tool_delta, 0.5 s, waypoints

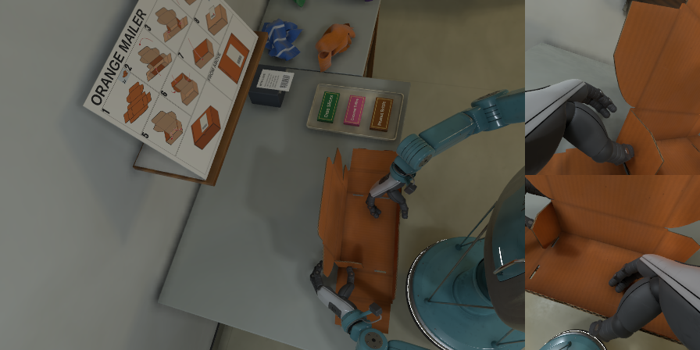R 163 1090 354, 24 80 -55, -86 43 26, 64, tips 15 7 124, 21 87 125, 4 85 124. L -1 1086 206, 17 43 89, 98 0 -19, 59, tips 15 -11 124, 21 -84 125, 4 -85 125. Base. Camera 1906, -17 89 41, 98 18 0

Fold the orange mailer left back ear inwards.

R494505507502499502514t501501500i500500500m496530499 L510502523500500500503t501502501i500500500m500500500 B500500500
